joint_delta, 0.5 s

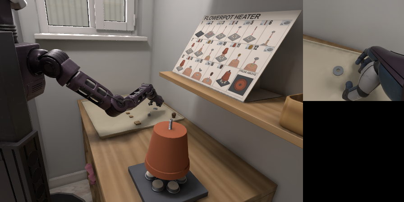R joints 12 46 16 71 31 -53 53, 499 -567 838, 45 20 -87, 41 -91 0, 28, tips 13 11 91, 13 68 91, 5 36 62, -9 34 56, -18 33 50. Torso joints 657. Base. Camera -659 -603 1319, 93 5 -37, 7 -100 5

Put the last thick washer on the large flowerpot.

R540489478449491528483501t500500500i500499500m500500500r500500500l500499500 B500500500
